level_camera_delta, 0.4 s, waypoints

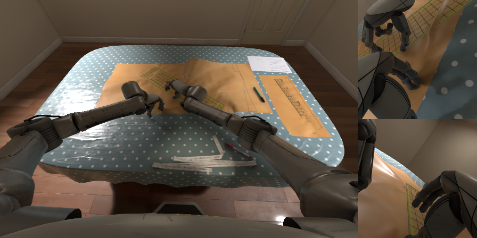R -50 631 672, -37 85 38, -58 -53 62, 48, tips 13 19 134, 25 83 135, 6 83 135, -10 43 71. L -134 644 527, -5 100 -7, -59 -9 -80, 65, tips 12 -11 134, 26 -91 135, 7 -92 135, -11 -44 72. Camera 664, 0 80 59, 100 0 0

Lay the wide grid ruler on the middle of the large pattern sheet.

R504501503500500500503t499497501m500500500r500500500 L498506498498500501498t500500500i500502500m500504500r500500500
